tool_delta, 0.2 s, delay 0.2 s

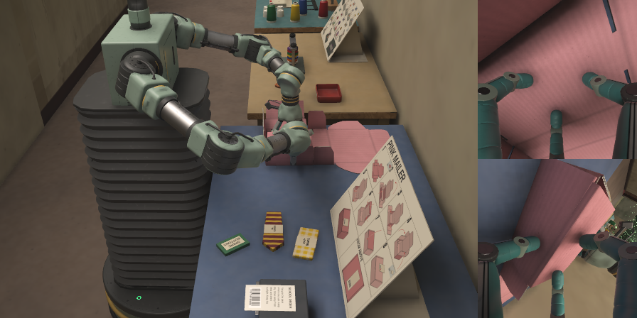R 148 896 1474, 5 59 81, 3 -81 59, 59, tips 0 -34 142, 34 20 141, -34 20 141. L 151 965 1623, 0 100 0, 5 0 100, 68, tips 0 45 144, 37 -22 144, -32 -20 143. Base. Camera 980, -2 54 84, 100 4 0

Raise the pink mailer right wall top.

R499497502500500500502t500495499i500498500m500499499 L502497516501500500507t500489499i508489503m493497502 B500500499
